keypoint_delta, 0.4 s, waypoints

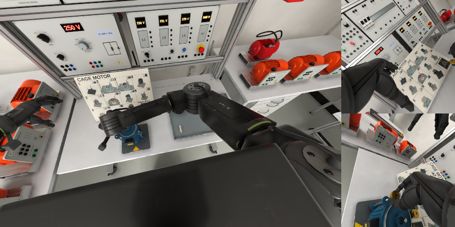R -273 511 191, 0 100 0, -88 0 47, 10, tips 12 25 105, 12 56 105, 6 38 53, -9 35 47, -18 35 43. L -448 383 224, 10 91 41, -20 42 -88, 81, tips 13 10 103, 18 -89 104, 3 -90 105, -11 -90 102, -24 -88 86. Base. Camera 720, 0 86 50, 100 0 0

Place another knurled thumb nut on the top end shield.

R501504499491500504508500495t500509498i501491498m500500500r500500500l501499501 L500500500t500500500 B500500500
